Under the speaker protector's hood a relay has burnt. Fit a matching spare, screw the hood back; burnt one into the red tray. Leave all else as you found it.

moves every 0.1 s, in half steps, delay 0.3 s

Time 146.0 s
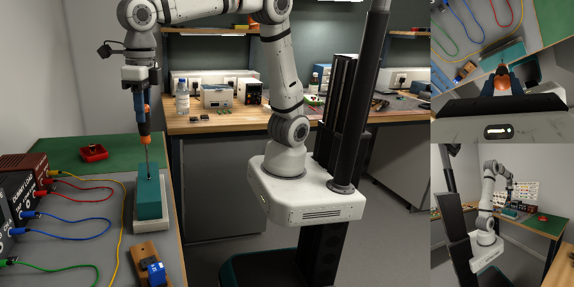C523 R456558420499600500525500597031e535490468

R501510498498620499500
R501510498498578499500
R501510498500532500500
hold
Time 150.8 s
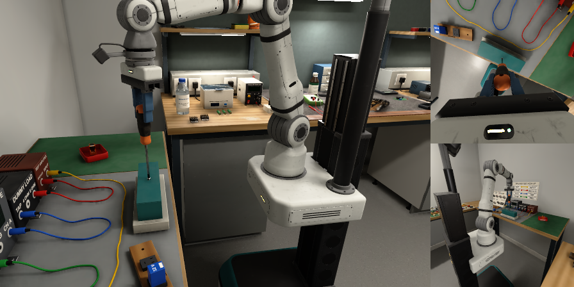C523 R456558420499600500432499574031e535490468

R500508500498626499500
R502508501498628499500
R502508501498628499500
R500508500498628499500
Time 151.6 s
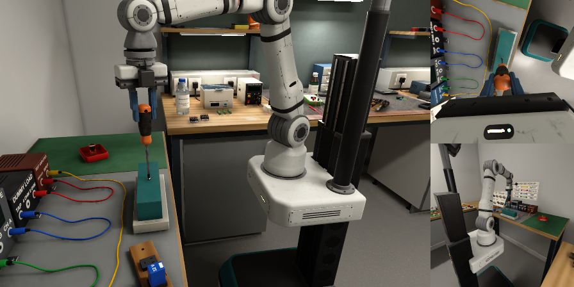C523 R457559420499600500586500551031e536490468

hold
hold
R498498499
R498490499498492499500
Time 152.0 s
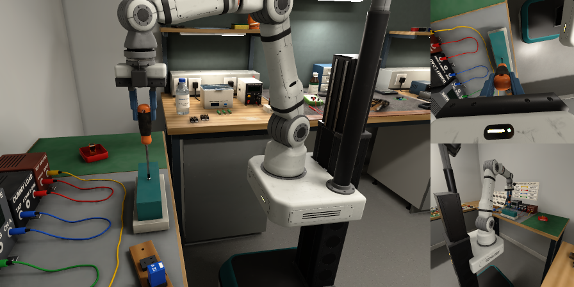C523 R457559420500600500600500509031e536490469

R498488499500452500500
R500492500500406500500
R500498500500382500500
R498500499500376500500
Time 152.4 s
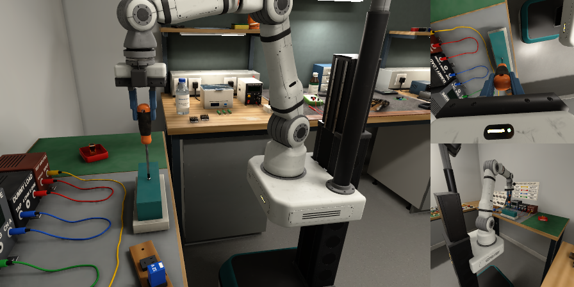C523 R457558420500600500599500510031e536490469

R500498500500374500500
R501498498502374501500
R500500500503376499500
R500500500501376498500
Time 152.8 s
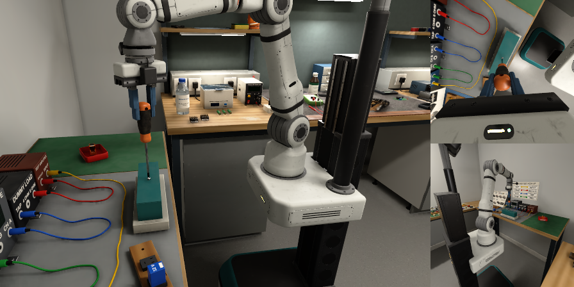C523 R456557420500600500574500567031e536490469

R499500497500374500500
R501500498500374500500
R503498499502376501500
R501500498500376500500
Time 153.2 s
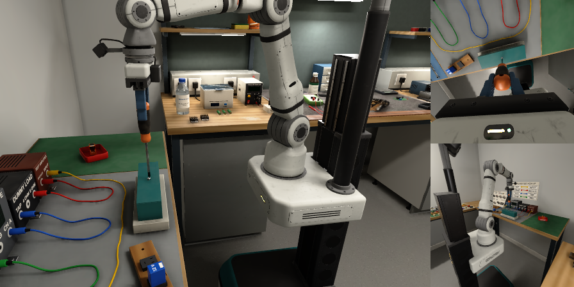C523 R456557420500600500483500599031e535490468

R500500500500374500500
R502500501500374500500
R502498501500376500500
R503498499500376500500
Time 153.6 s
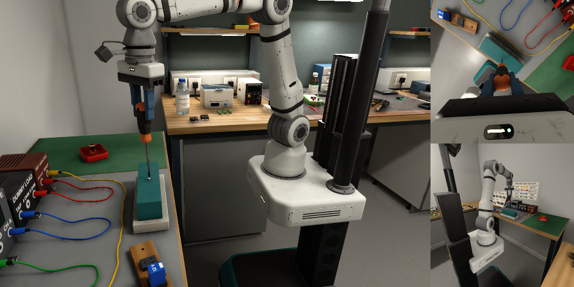C523 R457557420500600500419500559031e535490468

R502500501502374501500
R502500501502374501500
R502498501500374500500
R502498501500376500500
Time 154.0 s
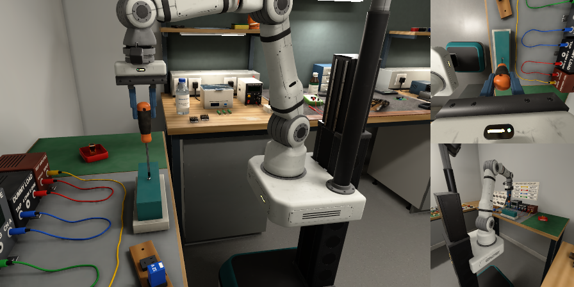C523 R457557420500600500407500464031e536490468

R501500503500376500500
R499504502500382500500
R499510502500424500500
R500514500500478500500
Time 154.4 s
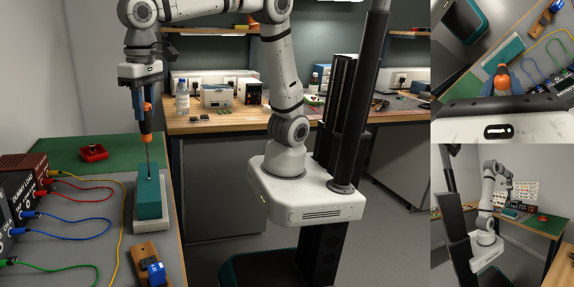C523 R457557420500600500470500405031e536490469

R501510498500544500500
R501510498500594500500
R499508497501620498500
R498508499500626500500
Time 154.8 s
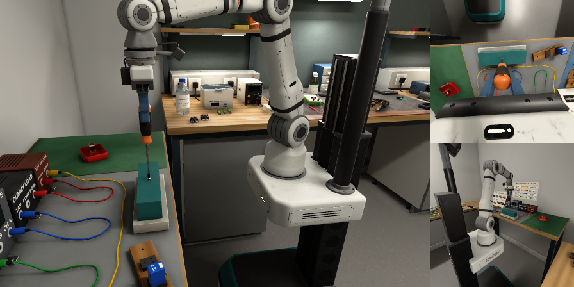C523 R457558420500600500523500403031e536490469

R498508499498628499500
R498508499498628499500
R498508499499628497500
R498508499501626498500
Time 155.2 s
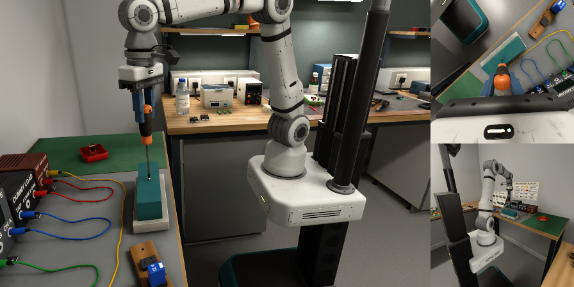C523 R457559420499600500451500413031e536490468

R500508500500626500500
R500508500498628499500
R497508501499628497500
R497508501499628497500
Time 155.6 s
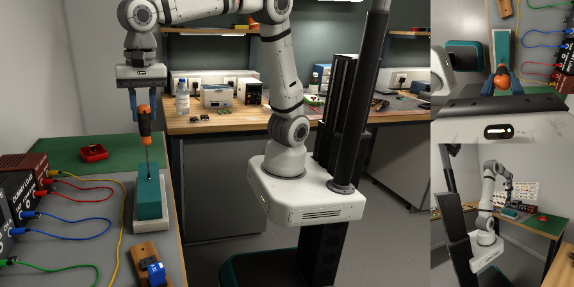C523 R457559420499600500402500483031e536490468

R500508500498628499500
R502508501498628499500
R500508500498626499500
R500508500499626497500
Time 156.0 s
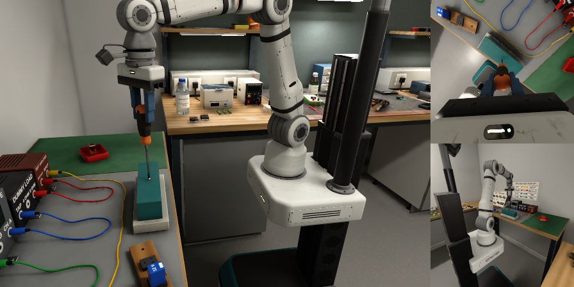C523 R456559420500600500418500557031e535490468

R500508500498628499500
R500508500498628499500
R500508500498628499500
R500508500498628499500
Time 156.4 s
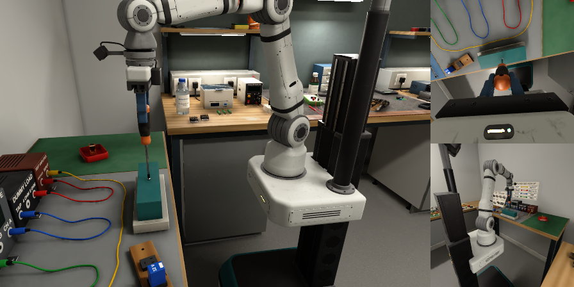C523 R456559420499600500492500600031e536490468

R500508500498626499500
R500508500498618499500
R501508498500578500500
R501508498500534500500
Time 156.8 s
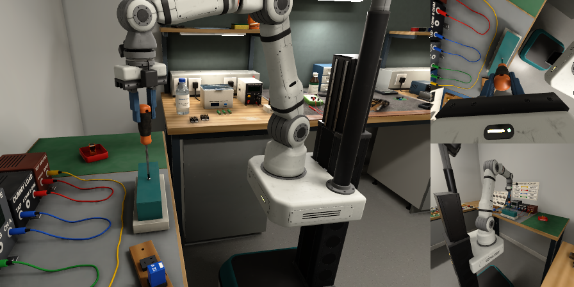C523 R457559420500600500573500569031e536490468

hold
hold
R498498499
R498490499500492500500
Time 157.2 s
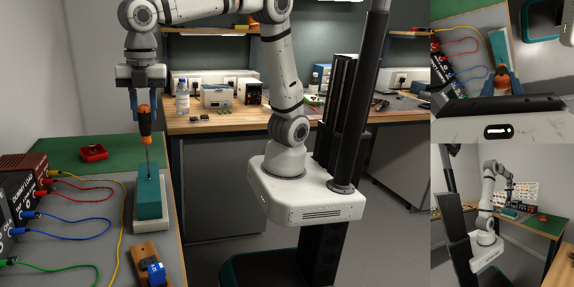C523 R457559420500600500600500509031e536490469

R500488500500452500500
R500492500500406500500
R500498500500380500500
R498500499500376500500
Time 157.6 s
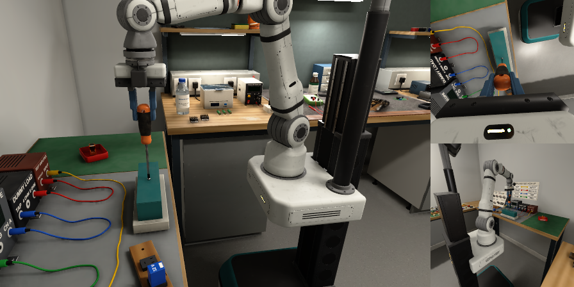C523 R457558420500600500599500510031e536490468

R500498500500376500500
R501498498500376500500
R499500497503374499500
R499500497502374501500
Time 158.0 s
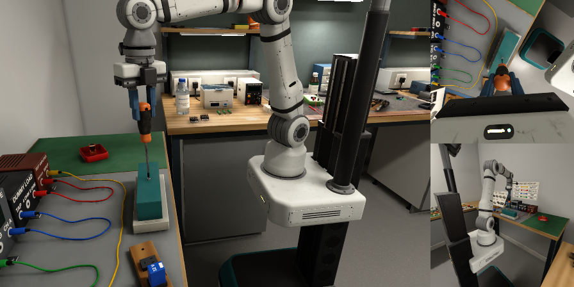C523 R456557420500600500566500575031e536490469

R501500498500374500500
R502498501500376500500
R502498501500376500500
R501500498502376501500
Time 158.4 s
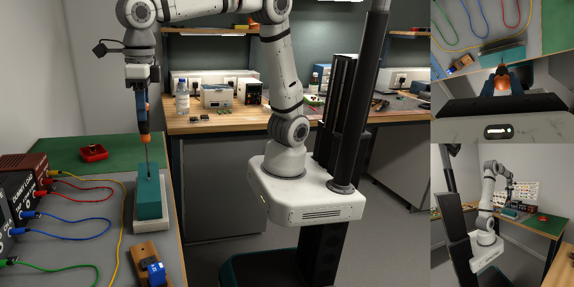C523 R456557420500600500494500600031e535490468

R501500498502374501500
R501500498502374501500
R502500501501374498500
R502498501501376498500
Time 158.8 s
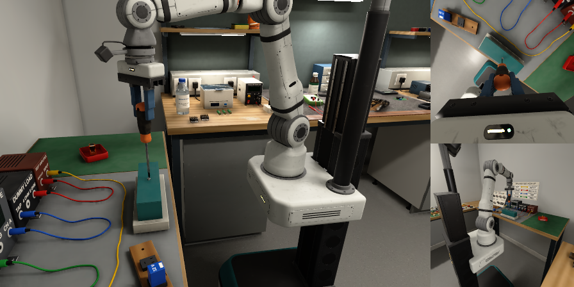C523 R457557420500600500413500549031e536490468

R502498501500376500500
R502500501500374500500
R502500501500374500500
R501500503500376500500
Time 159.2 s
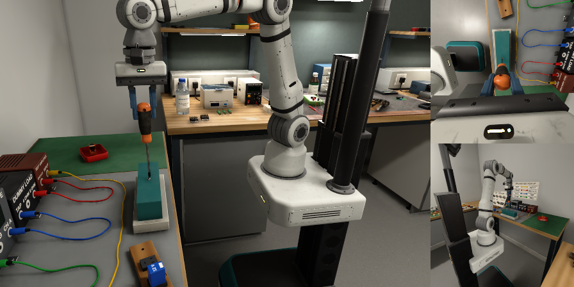C523 R457557420500600500404500474031e535490468

R501500503500376500500
R501502503500382500500
R500510500500424500500
R500516500500470500500
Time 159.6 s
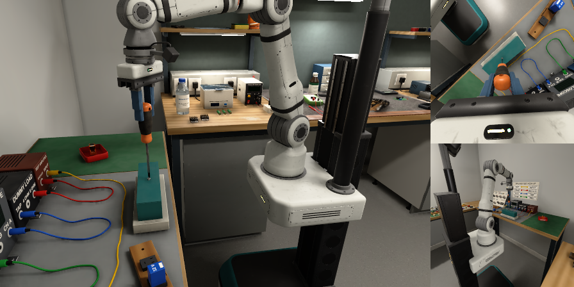C523 R457557420500600500470500405031e536490468

R500512500
hold
hold
R500512500
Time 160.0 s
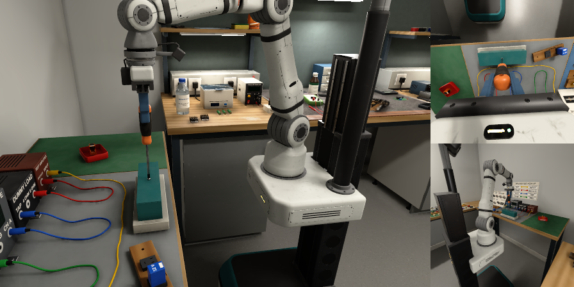C523 R457559420500600500524500403031e536490469

R500512500500508500500
R500512500500546500500
R498512499501586498500
R498512499501610498500
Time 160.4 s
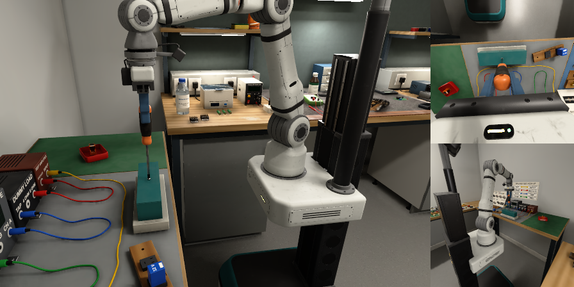C523 R457559420500600500525500403031e536490469

R498512499501616498500
R498512499500616500500
R498512499501616498500
R498512499501616498500
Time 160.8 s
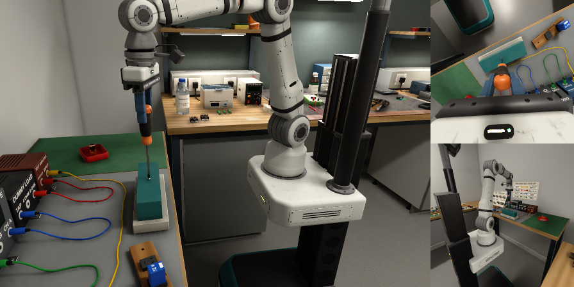C523 R457559420500600500486500401031e536490469

R498512499501616498500
R500512500500616500500
R500512500498618499500
R497512501499618497500
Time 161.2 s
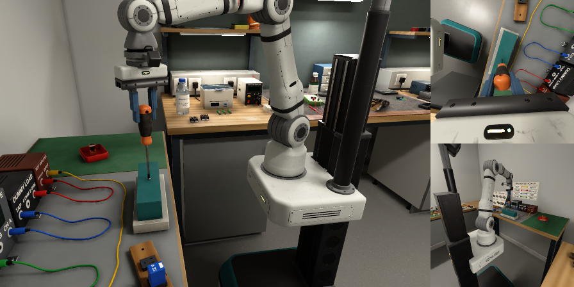C523 R457559420499600500419499442031e536490468

R497512501499616497500
R498512499499616497500
R500512500498616499500
R500512500498616499500
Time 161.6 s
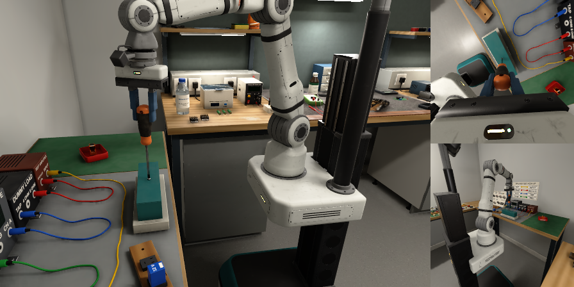C523 R457559420499600500404499529031e536490468

R500512500499616497500
R500512500499616497500
R500512500498616499500
R500512500498618499500
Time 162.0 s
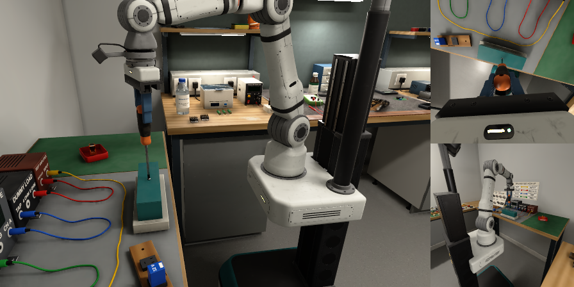C523 R456559420499600500446499584031e536490468

R500512500498618499500
R500512500498618499500
R500512500498618499500
R500512500498618499500
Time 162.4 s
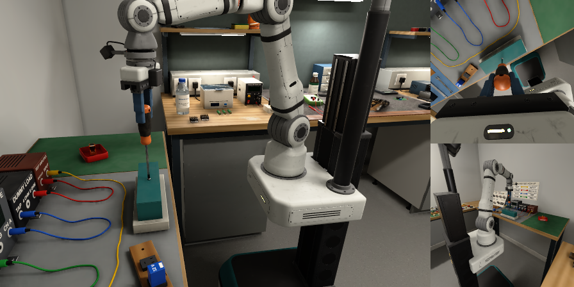C523 R457559420499600500523500597031e536490468

R500512500498612499500
R500512500498588499500
R498500499500464500500
hold
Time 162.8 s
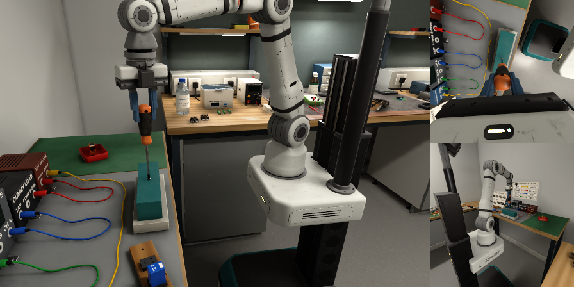C523 R457559420499600500586500551031e536490469

hold
hold
hold
R497484505500494500500
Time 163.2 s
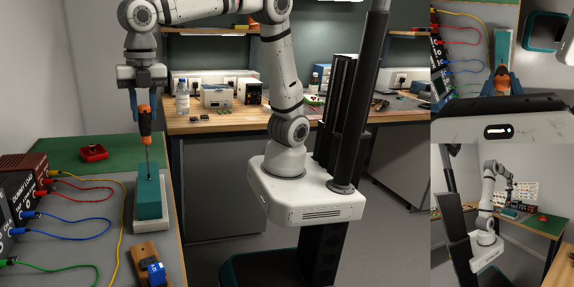C523 R457559420500600500593500537031e536490469

R492470516501486503500
R480454549500468507500
R471458581500452512500
R460474603500448512500
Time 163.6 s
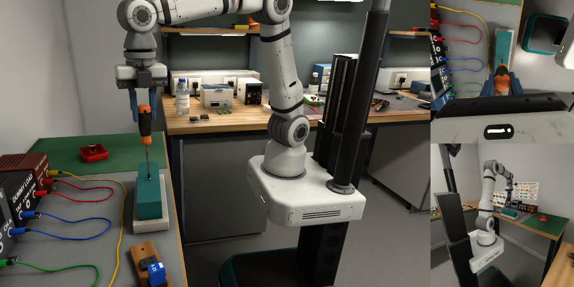C523 R457559420500600500592500539031e536490469

R454484611501452513500
R452492614501460513500
R453498617503468514500
R450502618503472514500
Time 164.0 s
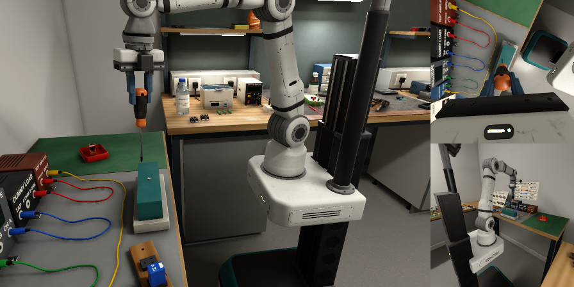C523 R451551435494600498577506564031e539488474

R453502617503472514500
R451508616503472514500
R451514616503472514500
R452520614505472515500
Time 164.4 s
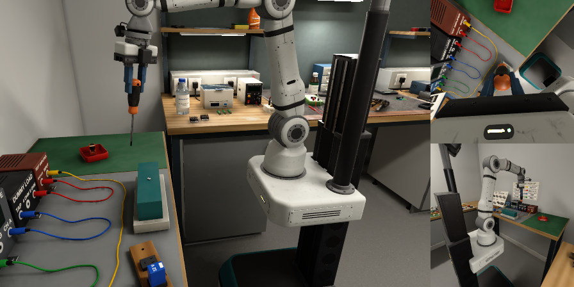C523 R441550458485599497557511581031e540487481

R452526614505472515500
R452532612505472515500
R452534612507472514500
R452534612507472514500
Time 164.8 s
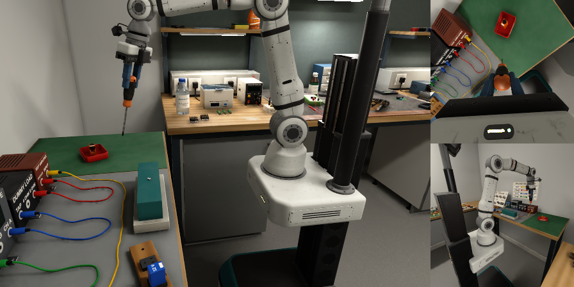C523 R431553482476597494538515591031e538488486

R454534611507470514500
R452536612509470515500
R452536612511468516500
R453534610512464518500
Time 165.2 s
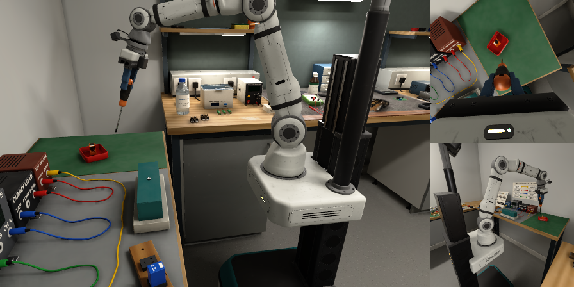C523 R422559502469595492520514597031e530490492

R455536607514464516500
R460536591512468515500
R468538568510476511500
R478540541507486507500
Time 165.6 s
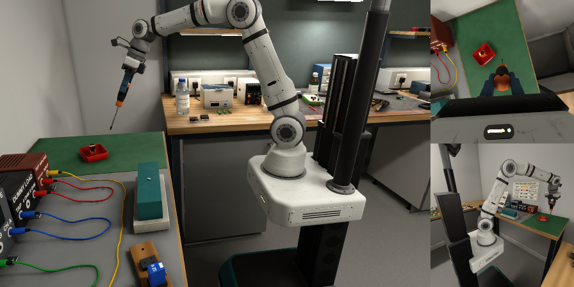C523 R411567528460591490493508599031e520496502

R488542518504492505500
R495546504
R503546502500500500500
R523546505500500496500
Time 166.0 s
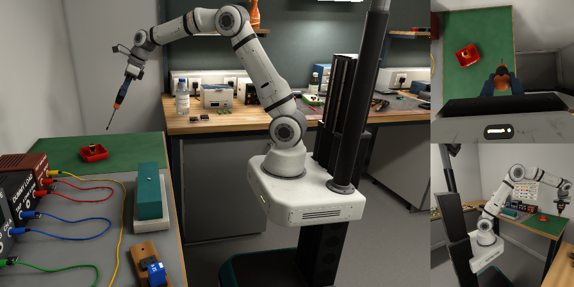C523 R405574543455589488476501597031e512502510

R545546512500500496500
R557550515502500494500
R558562516502500489500
R552570512503500488500
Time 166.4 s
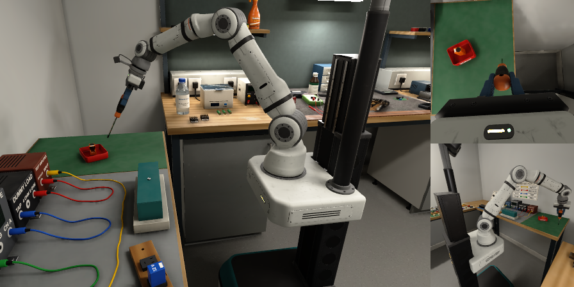C523 R405584545455588488474500597031e511504512

R546574513503500488500
R541576510503500488500
R533576507502500489500
R526576505502500489500
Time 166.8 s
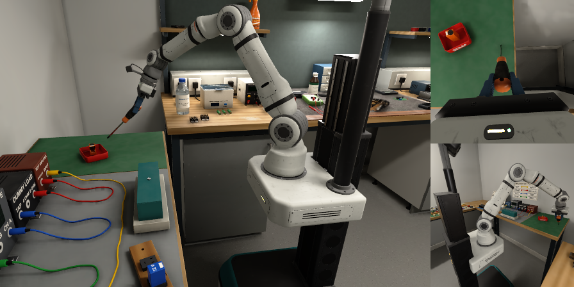C523 R416594548456589488474500596032e515502513

R521570504
R515560503501500491500
R509548501501500491500
R506532499
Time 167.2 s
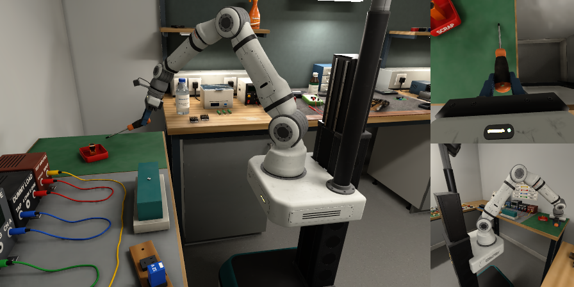C523 R423609550459591490474499597032e513503516

R503520499
R503512499
hold
hold
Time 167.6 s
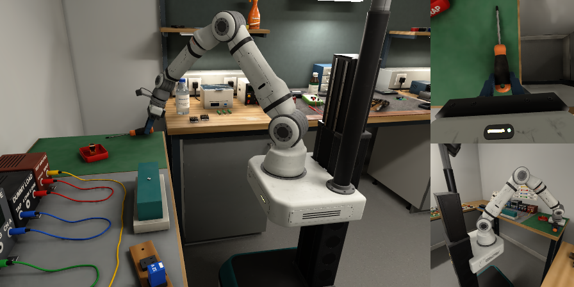C523 R425618550461592490474500597031e510506518

hold
R500500500500500500500
hold
hold
hold
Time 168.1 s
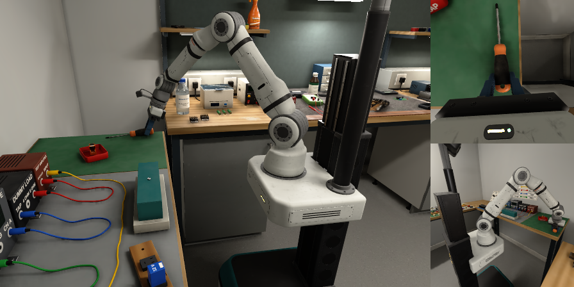C523 R425618550461592490474500597031e510507518

hold
hold
R500500500500500500525
hold
hold
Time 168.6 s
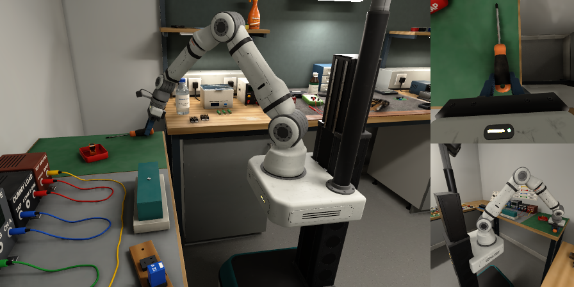C523 R425618550461592490474500597031e510506518

hold
hold
hold
hold
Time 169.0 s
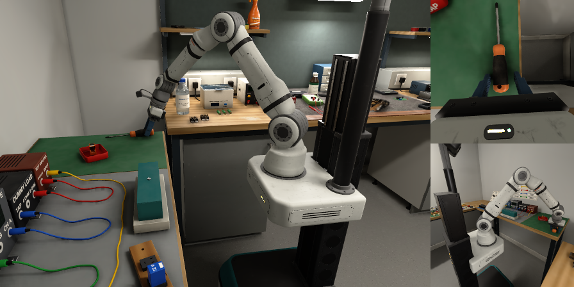C523 R425618550461592490474500597056e510507518

hold
R511480502500500496500
R519460503502500494540
R528434504500500496540
R532422502501500498540
R537408495500500500540
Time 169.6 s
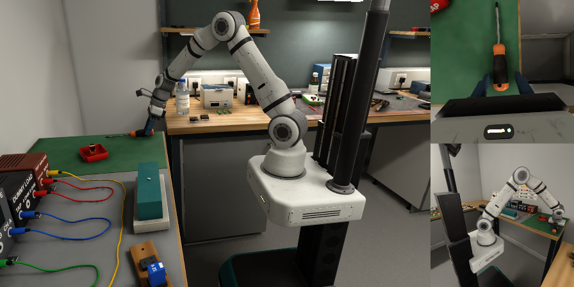C523 R426616551463592490474500597056e510506518

R538404486500500500540
R537402483
R535408482
R529424485
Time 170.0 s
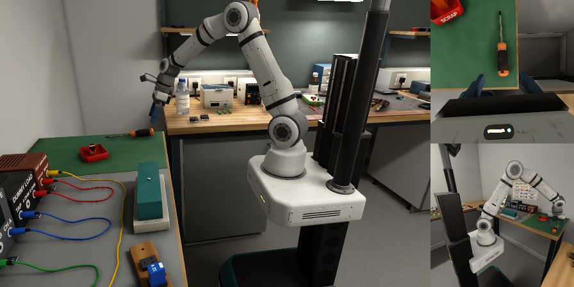C523 R433600550463593490474500597084e520499513

R519446489
R509472494
hold
hold
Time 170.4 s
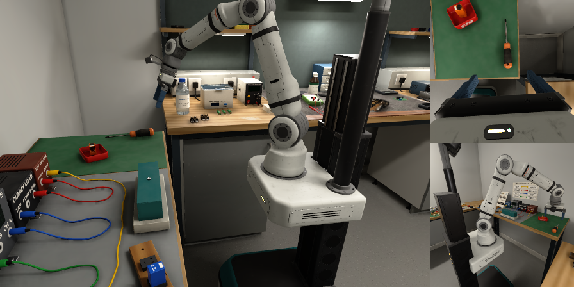C523 R439583547463593491474499597110e532492506

hold
hold
hold
hold
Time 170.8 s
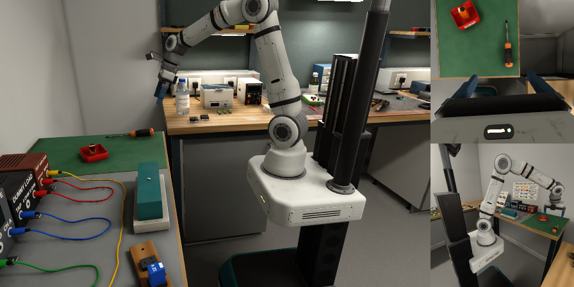C523 R440580546464593490474500597110e534491505

hold
hold
hold
hold
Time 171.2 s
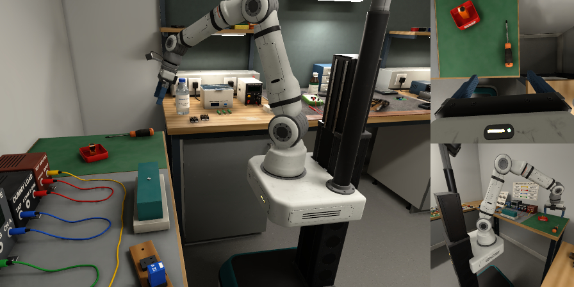C523 R440580546464593490474500597110e534491505

hold
